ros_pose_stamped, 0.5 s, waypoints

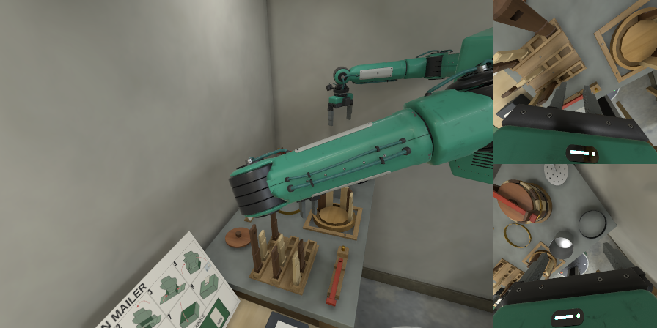R 662 -347 342, 0 -1 -100, -22 -97 1, 110. L 481 171 181, 0 0 -100, -41 -91 0, 34. Base. Camera 26 809 770, 69 -58 -44, -68 -72 -11
right_pose: {position: {x: 0.6616, y: -0.3470, z: 0.3417}, orientation: {x: 0.994, y: -0.113, z: 0.001, w: 0.004}}
right_gripper: {position: 0.1100}
left_pose: {position: {x: 0.4813, y: 0.1706, z: 0.1807}, orientation: {x: 0.977, y: -0.212, z: 0.002, w: 0.001}}
left_gripper: {position: 0.0338}
base: {forward: 0.0000, left: 0.0000, turn_left: 0.000}

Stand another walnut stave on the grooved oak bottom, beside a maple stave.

right_pose: {position: {x: 0.6614, y: -0.3465, z: 0.3420}, orientation: {x: 0.994, y: -0.113, z: 0.001, w: 0.004}}
left_pose: {position: {x: 0.4436, y: 0.2666, z: 0.1756}, orientation: {x: 0.834, y: -0.552, z: -0.002, w: 0.002}}
base: {forward: 0.0000, left: -0.0001, turn_left: 0.000}
